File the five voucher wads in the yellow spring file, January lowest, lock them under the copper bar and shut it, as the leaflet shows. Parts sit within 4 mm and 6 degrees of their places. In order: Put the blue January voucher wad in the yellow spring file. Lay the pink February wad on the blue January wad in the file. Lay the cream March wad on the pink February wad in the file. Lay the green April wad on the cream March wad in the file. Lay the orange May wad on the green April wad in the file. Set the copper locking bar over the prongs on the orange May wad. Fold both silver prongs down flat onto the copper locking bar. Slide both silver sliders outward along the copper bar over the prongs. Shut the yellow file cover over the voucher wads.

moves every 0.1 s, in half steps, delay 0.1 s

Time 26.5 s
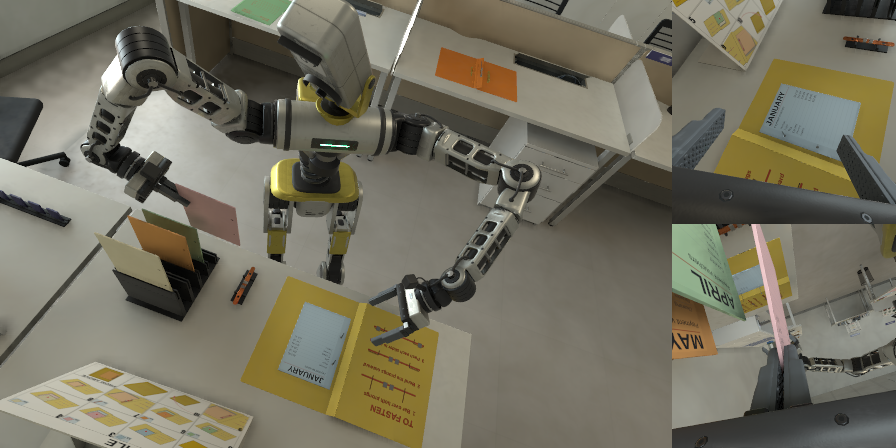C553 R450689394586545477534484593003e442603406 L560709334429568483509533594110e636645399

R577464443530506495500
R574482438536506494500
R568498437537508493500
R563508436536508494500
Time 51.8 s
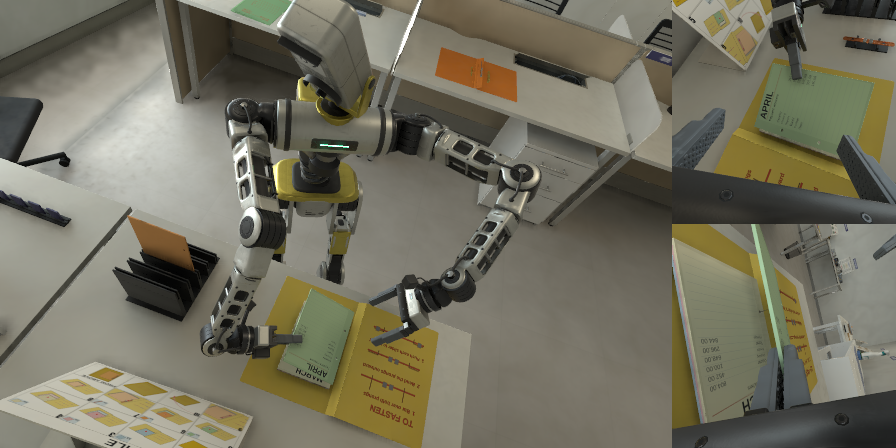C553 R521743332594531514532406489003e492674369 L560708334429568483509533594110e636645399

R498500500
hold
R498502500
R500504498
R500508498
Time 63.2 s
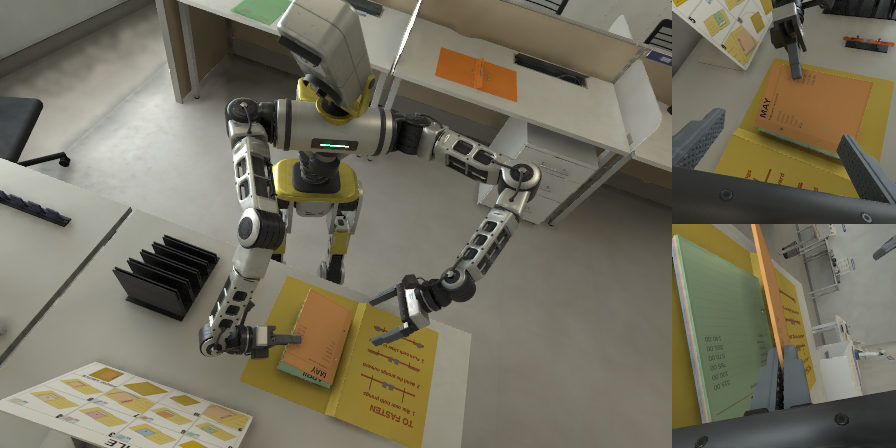C553 R521744333595530514531405490003e491675369 L560709334429568483509533594110e636645399

R500510500
R500514500
R500514500
R500516500e504518507
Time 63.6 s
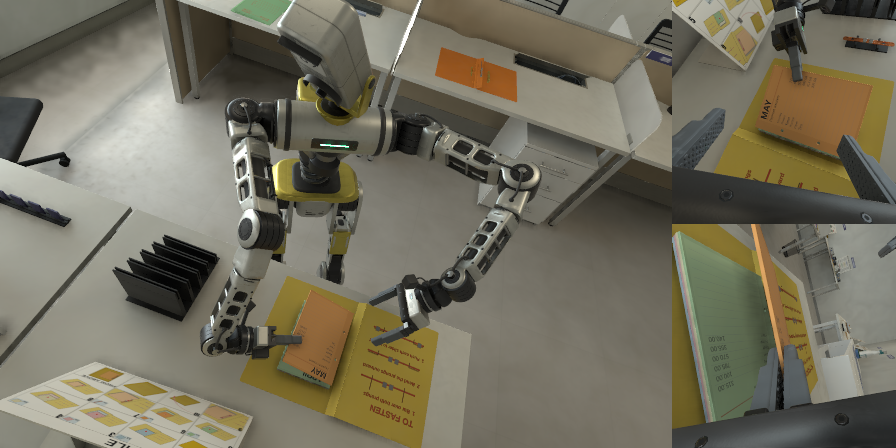C553 R521746333595530513531406490003e490677369 L560709334429568483509533594110e636645399

R500516500e503526505
R502514500
R500512500
hold
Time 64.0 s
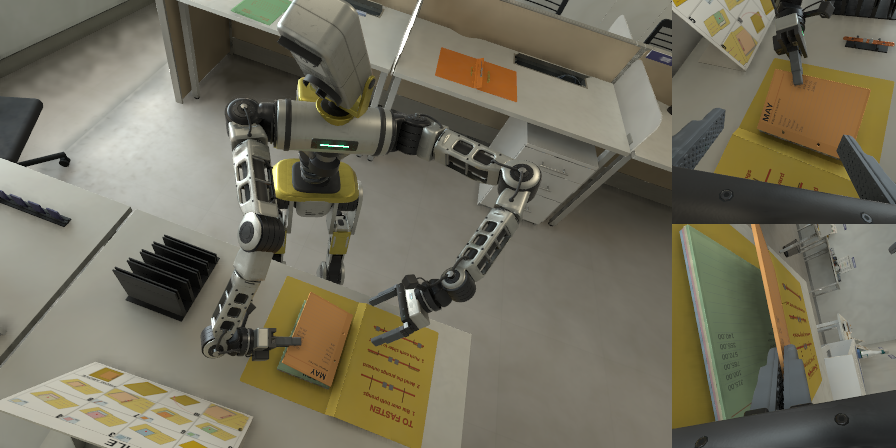C553 R521749333595530513531406490003e491681370 L560709334429568483509533594110e636645399

hold
hold
R500500500500500500534
hold
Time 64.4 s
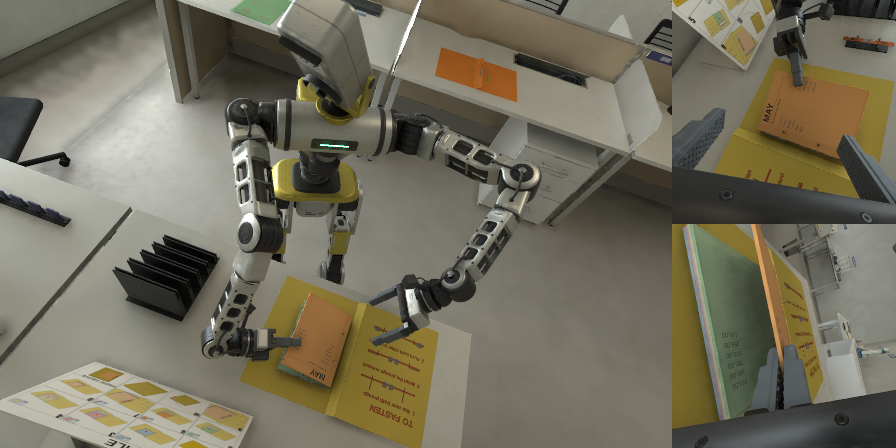C553 R521750333595530513531406490005e490681370 L560709334429568483509533594110e636645399

hold
hold
R500500500500500500530
hold
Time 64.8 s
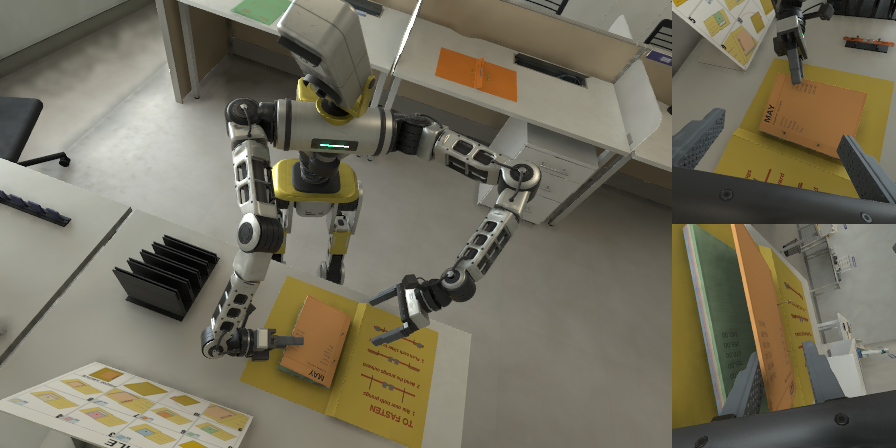C553 R521750333595530513531406490066e490681370 L560709334429568483509533594110e636645399

hold
hold
R491498504
R474498510
R456494514
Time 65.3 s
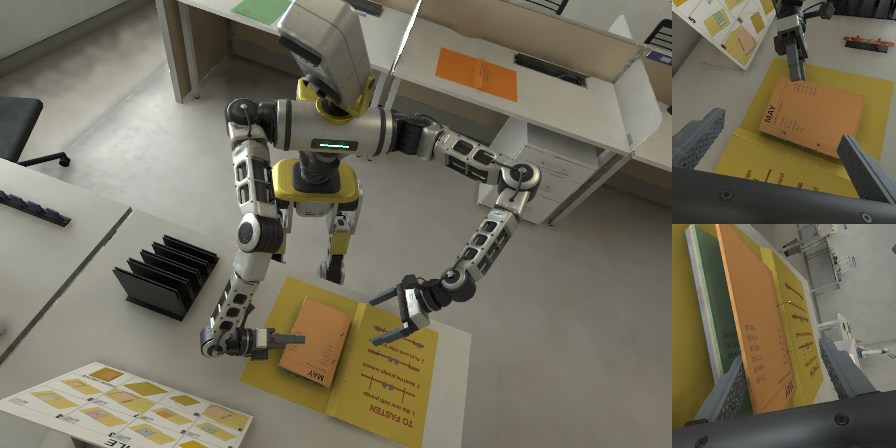C553 R519750334595530513531406490067e490681370 L560709334429568483509533594110e636645399

R444488517
R441466520
R442436524
R444414523498498500540
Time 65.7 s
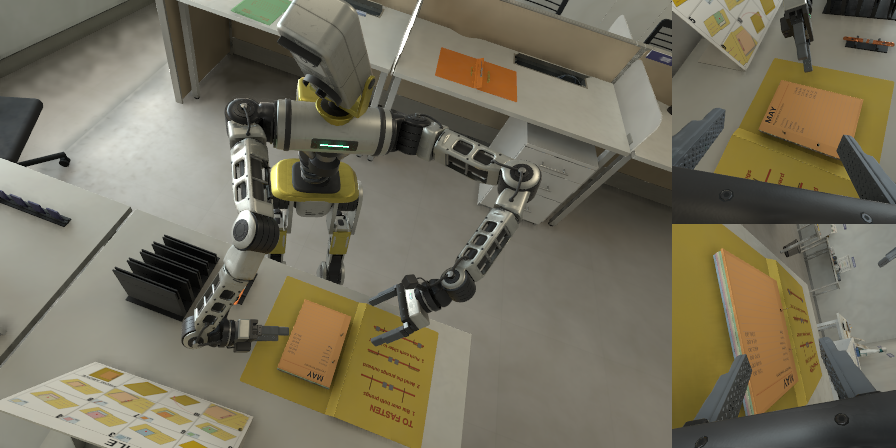C553 R507742338595530513531406489067e488674368 L560709334429568483509533594110e636645399

R442406526494498499540
R440410526486496501535e492422494 Le500500500
R440416526476494503500e481416496
R440422526468492505500e478416501
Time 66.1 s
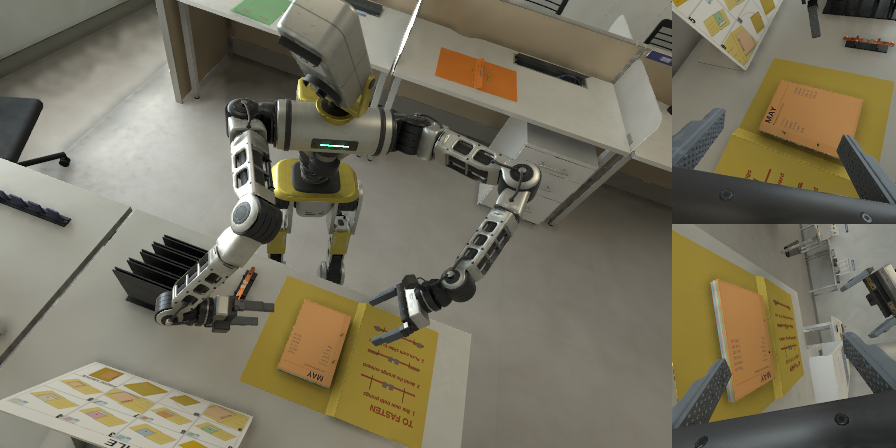C553 R494724343594533511533406500110e487658367 L560709334429568483509533594110e636645399

R443432528464492504500e479426505
R444436525462492505500e475432508
R446438523462492505500e472434511
R446438523463492507500e463426517
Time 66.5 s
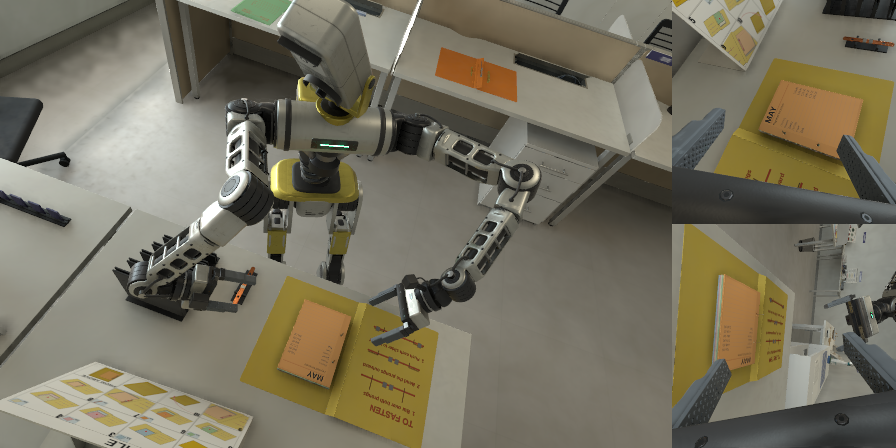C553 R482709348592539506536411527110e482643369 L560709334429568483509533594110e636645399

R446438523463492507500e454420523
R446438523463492507500e446416531
R446438523462492505500e445420537
R446440523462494505500e448428543
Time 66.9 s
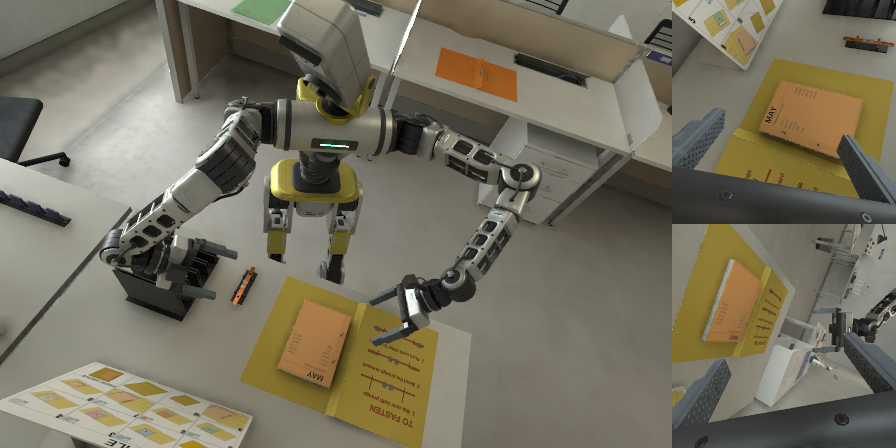C553 R470696353590543499537424553110e471626375 L560709334428568483509533594110e636645399

R448442522464494506500e449434547
R455448519468494505500e460448542
R462456515474494504500e469460536
R474470510484496504500e478474528
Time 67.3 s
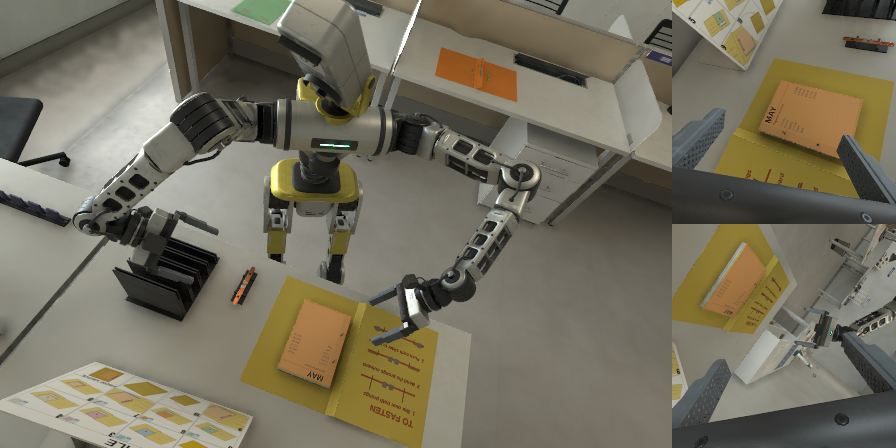C553 R460685358589545492537440571110e463614384 L560709334429568483509533594110e636645399

R489486505492498502500
hold
hold
hold
B498500496
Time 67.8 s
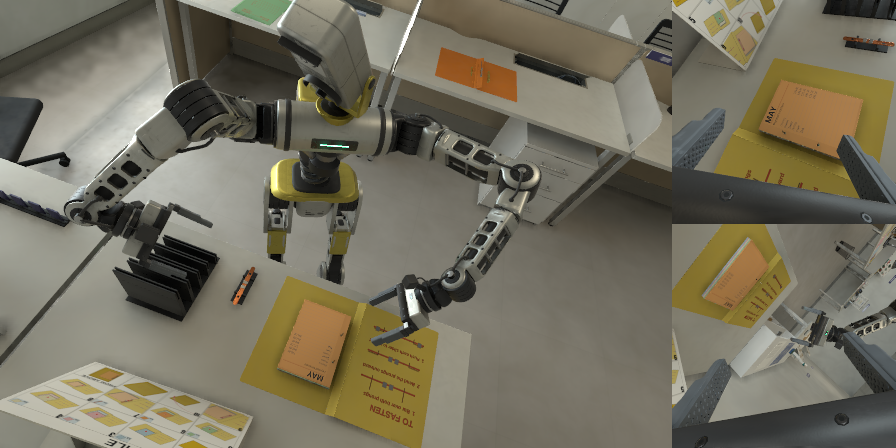C553 R459683358588546491537443573110e461612386 L560709334429568483509533594110e636645399

B493500484
B486500467
R497500505 L497498503 B478501451
R495500505 B473502440
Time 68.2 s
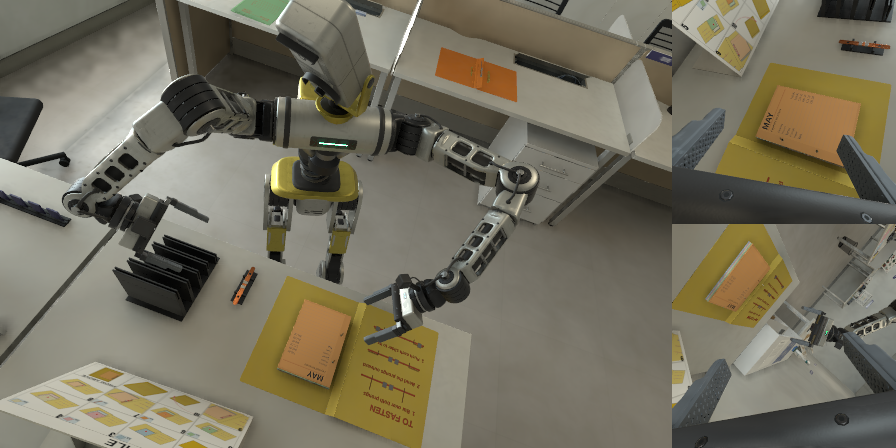C553 R453684366588546485542442570110e455612397 L552709336427568487515533593110e631645396

L496498501 B469502433
B469502431
B470502434
B474501441
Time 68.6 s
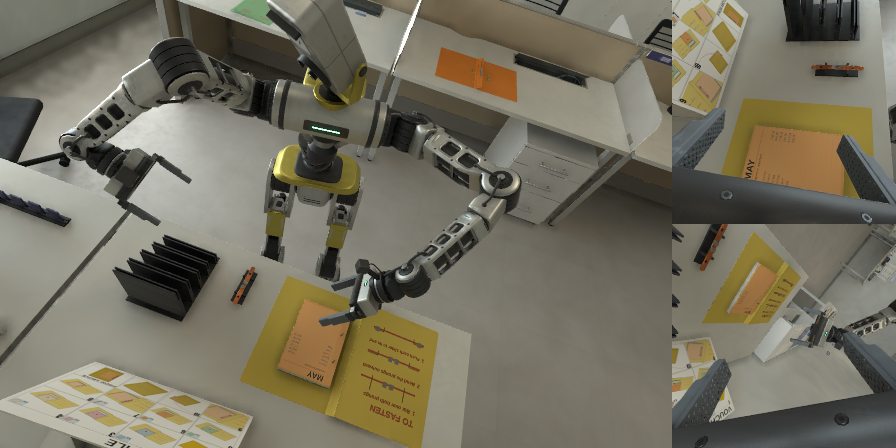C553 R436684396583546468555442561110e444613425 L527708347427568502533533588110e616645389

L504502499 B480501453
B487501469
R501500496 L503502497 B494500486
R503500495
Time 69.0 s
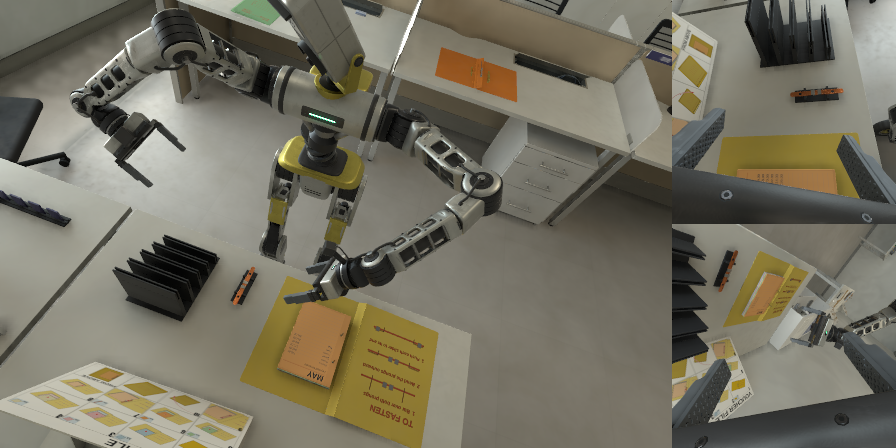C553 R429683416578546458562443553110e441612440 L513708355427568511544534584110e609645387

hold
L500500500
hold
hold
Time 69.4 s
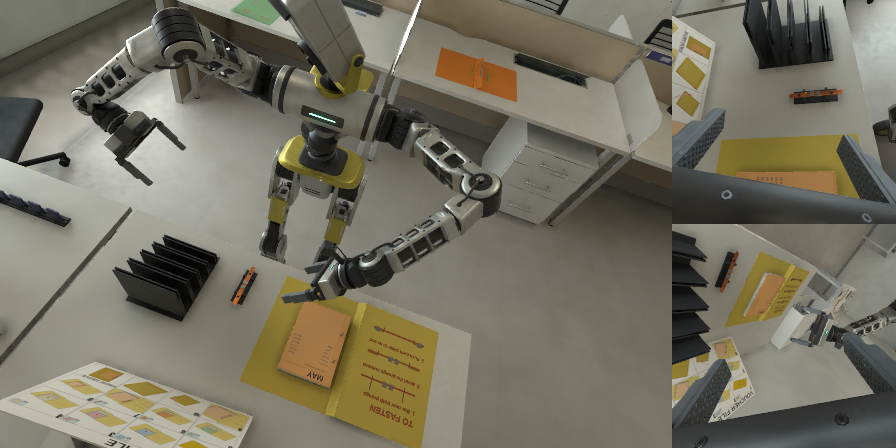C553 R429683415579546458562443554110e442612440 L514709355427568511543533584110e609645387

hold
L493508504505488495460
L483516508508478492460
L476522510510472490460e474480496
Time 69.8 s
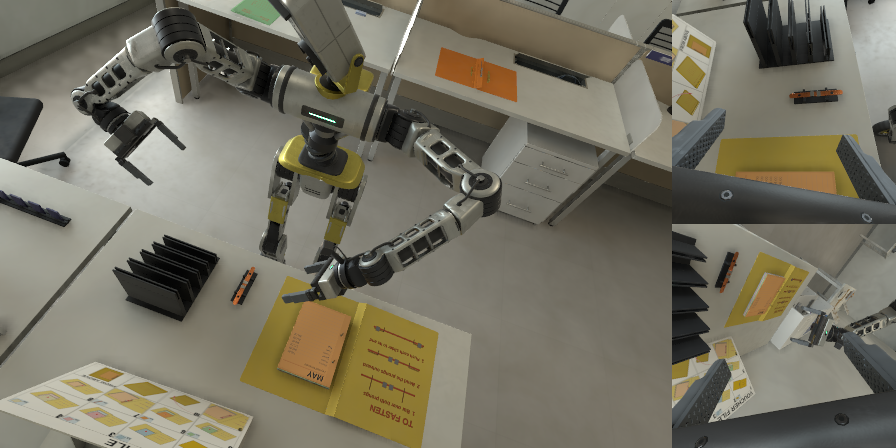C553 R429683415579546458562443553110e442612440 L513710356428569508540530587080e607643387

L476524510511468487460e468476495
L476524510513466487500e458468495
L476524512513466487500e446458498
L476524514513466487500e434452501
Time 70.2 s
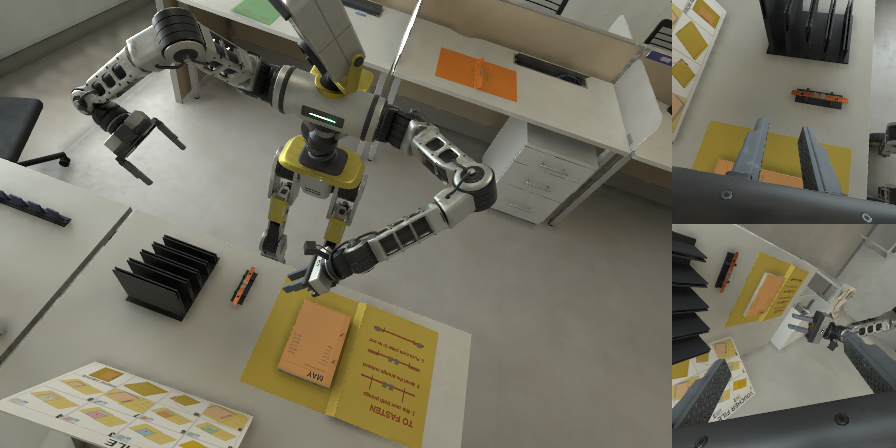C553 R429683416579546458562443554110e442613440 L507715358434575499521520596030e598637386

L478524511511468487500e423448505
L478524511511468487500e418452509
L478524511511466487500e422464510
L478524513513466487500e434478509
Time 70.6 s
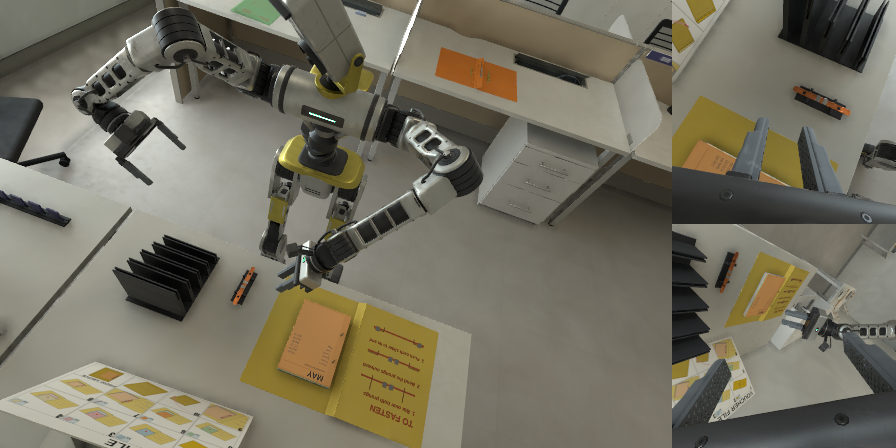C553 R429683416579546458562443553110e441612440 L502720361443581491498510600030e582627387

L478524513513466487500e440490508
L478524511511466487500e440494508
L478522511511466487500e439494510
L478524513514466489500e439498510
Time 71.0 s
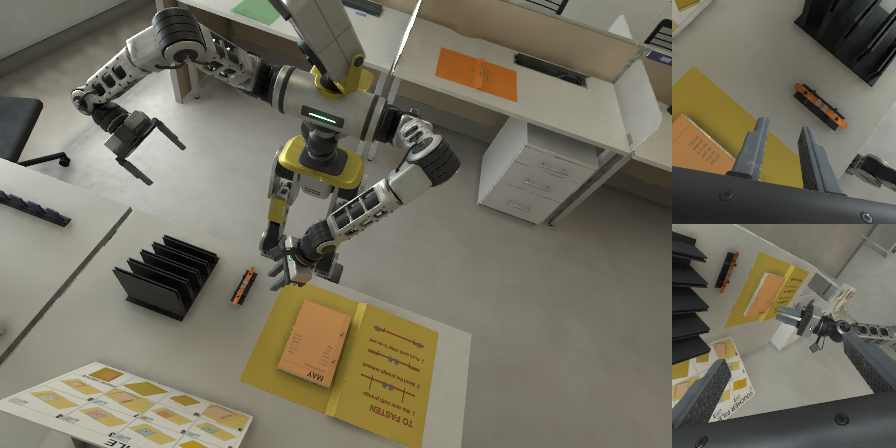C553 R429683416579546458562443553110e442612440 L498725363453587486475503597030e569626389

L477524516514466489500e441502512
L477524516513466487500e441508512
L477524516513466487500e449512510
L479524515513466487500e456520504
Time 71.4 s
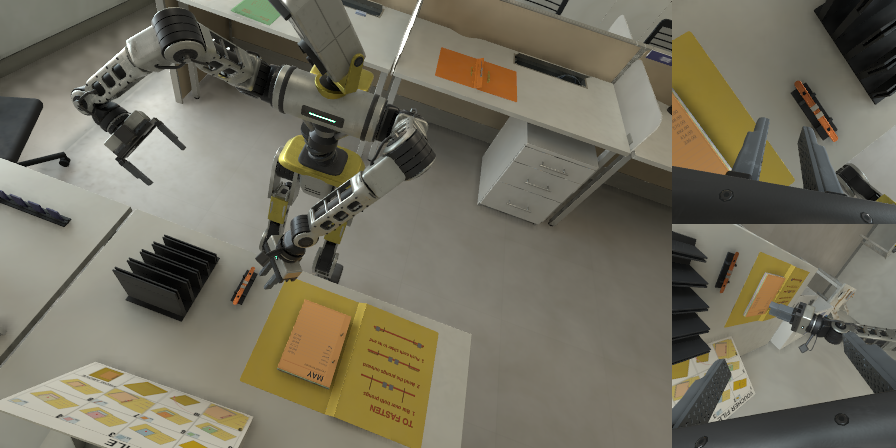C553 R429684416579546458562442553110e442612440 L493730366466593485452496588030e557627391

L479524515511466487500e463526500
L479524515511468487500e467530499
L479524517513468487500e470536497
L477522518514468489500e470538497
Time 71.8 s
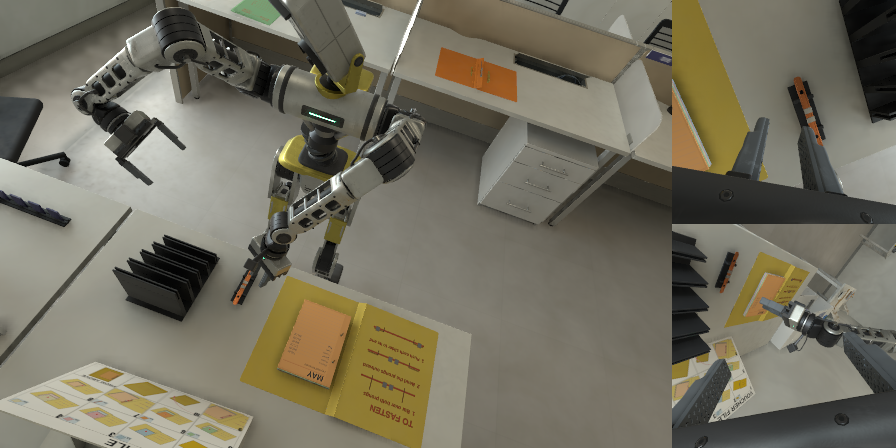C553 R429684416579546458562442553110e442613440 L488735370478597487432495573030e550634391

L477522516512466489500e472542496
L477524516511466487500e473546498
L477524518511468487500e473550498
L477522518511470487500e474548502
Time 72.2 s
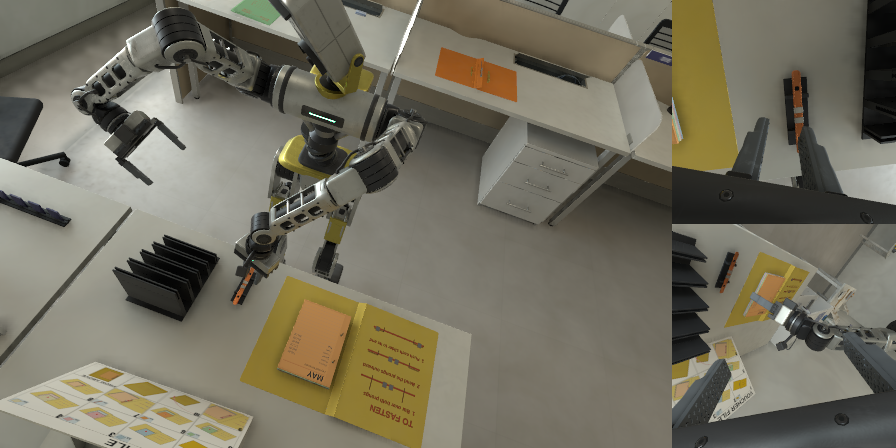C553 R429684416579546458562443553110e442613440 L483740373490599492415496553030e544643390

L479520515512470489500e476550502
L483516514510474491500e482546500
L486512511506482492500e488538501
L493508506503490495500
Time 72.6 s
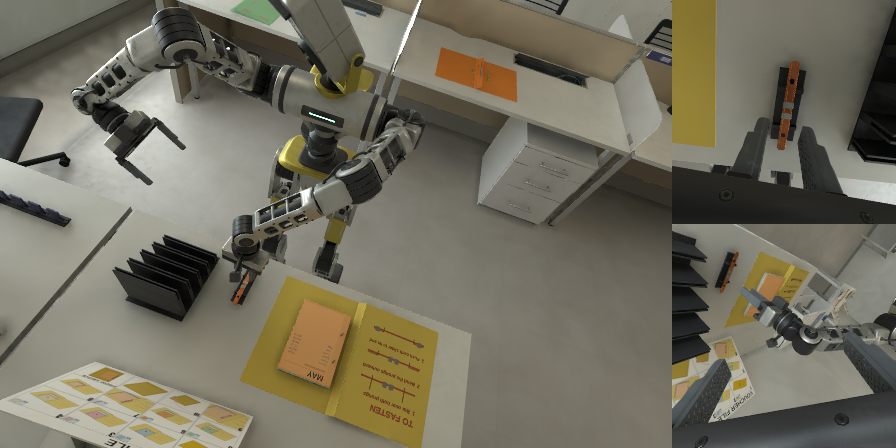C553 R429683416579546458562443553110e441612440 L479744376499600499406499535030e540653390

hold
hold
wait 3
L500500498
hold
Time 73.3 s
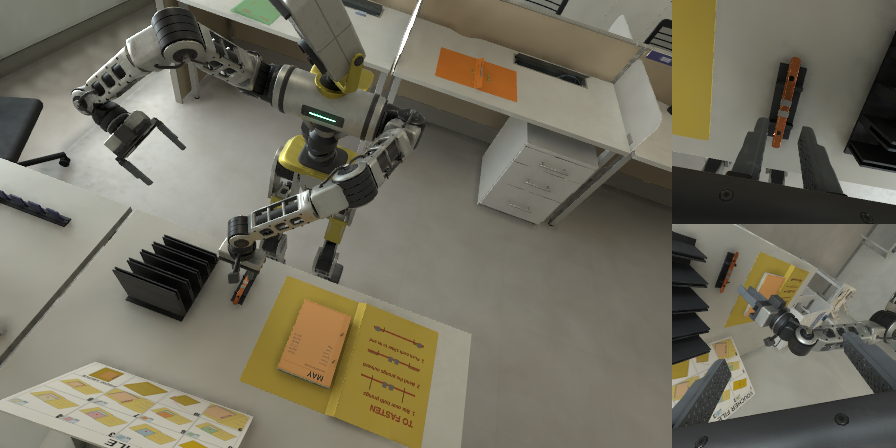C553 R429684416579546458562442553110e441612440 L479745377500600500405500532030e540654391

hold
hold
L500532502e501534496
L500562502500498500500e503562493
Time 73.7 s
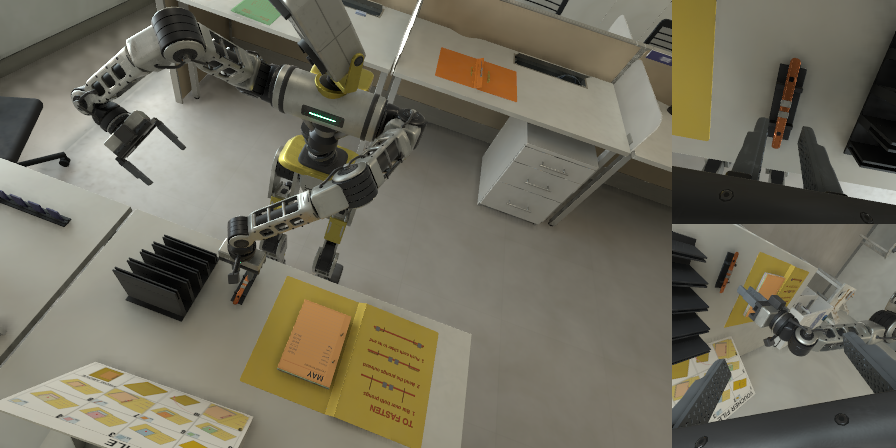C553 R429683416579546458562443554110e441612440 L479747377500600500405500532030e540656390

L500570502e501572498
L498558500e500562502
L500546502e505548503
L500534500e505538503
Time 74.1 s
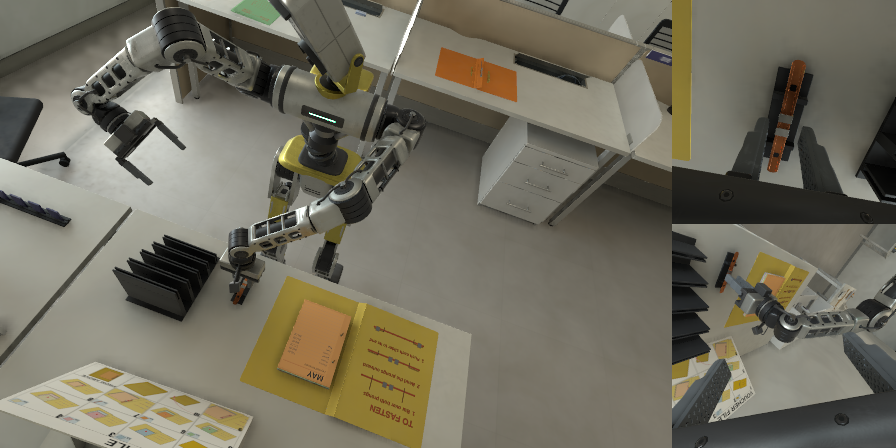C553 R429683416579546458562443553110e441612440 L479760377500600500405500531030e540670390

L500520500
hold
hold
L500498500500498500470
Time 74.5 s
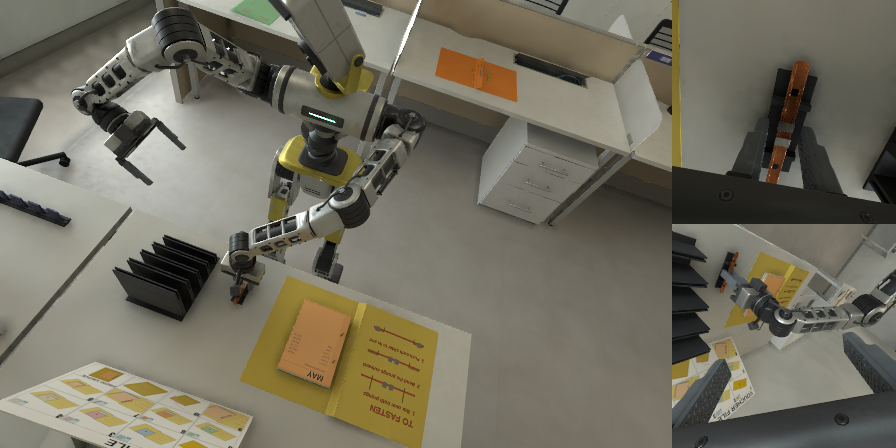C553 R429683416579546458562442553110e442612440 L479763377500600500405500531030e540673391

hold
hold
hold
L500494498
L500464498
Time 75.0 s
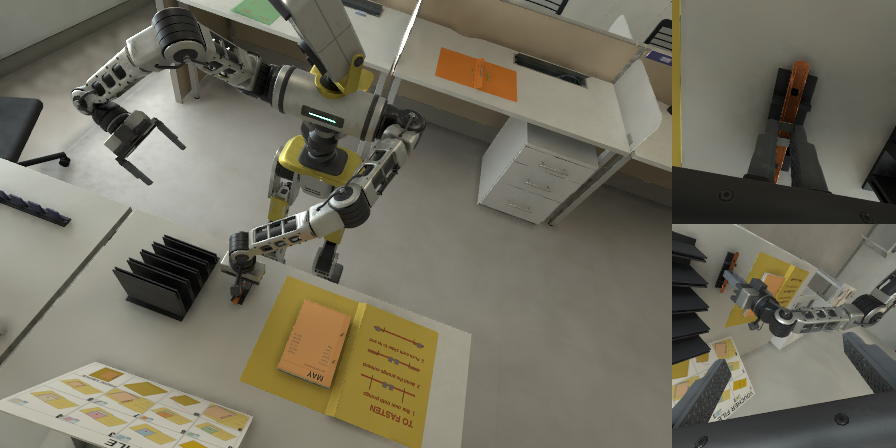C553 R429683416579546458562442553110e442612440 L479762377500600500405500530014e540672390

L505434497
L531428483
L557444464
L577470449
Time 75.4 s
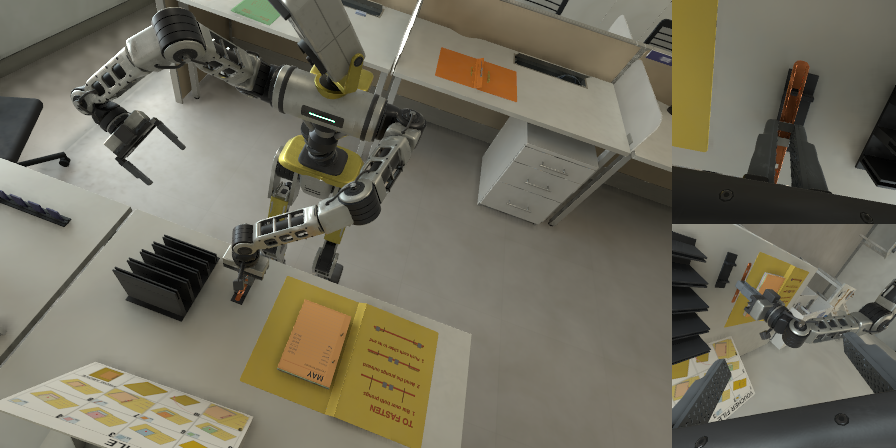C553 R429683416579546458562442554110e441613440 L485749373500600499405500530014e548662385

L587490443
L593500440
L593500440
L591502442
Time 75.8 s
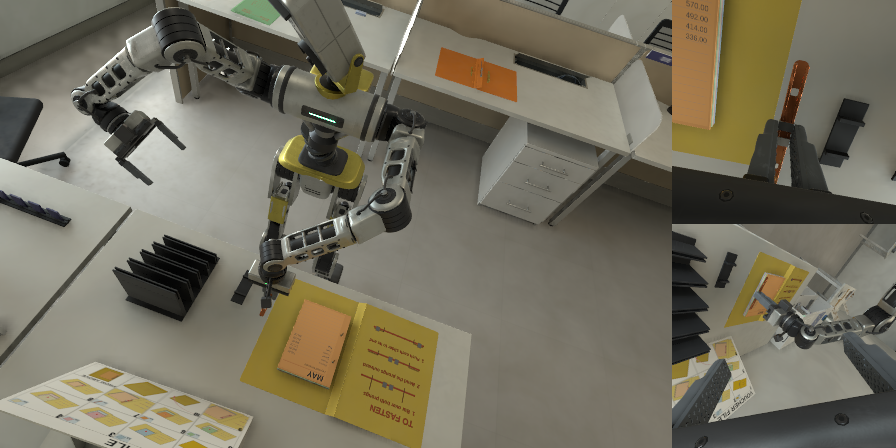C553 R429683416579546458562442554110e441613440 L504748361500600500405500530014e565659380

L591502442
L593502441
L593502440
L591502440
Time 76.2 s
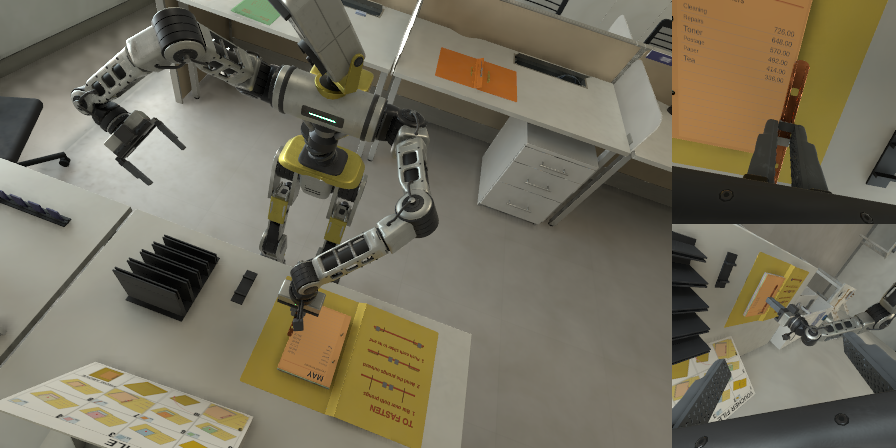C553 R429683416579546458562442553110e441613440 L523748348500600500405500530014e580659379

L589500442
L587500443
L580504449
L557520464
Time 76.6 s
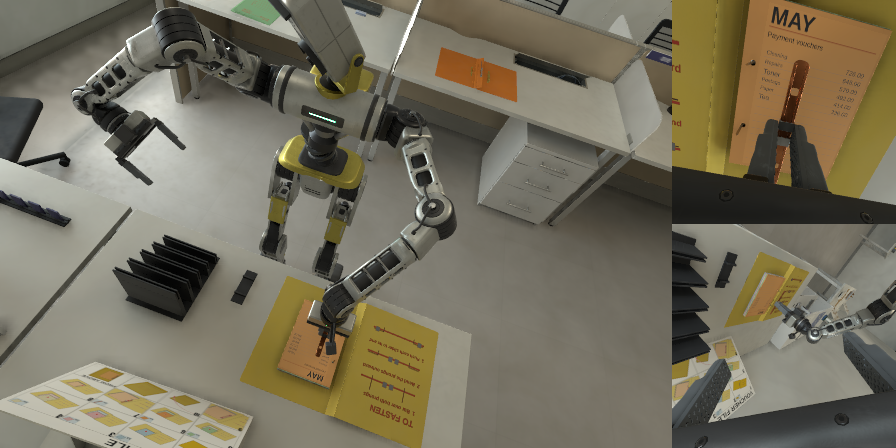C553 R429683416579546458562442553110e442613440 L542748336500600500405500530014e590661379

L530534481e498518499
L510528491
hold
hold
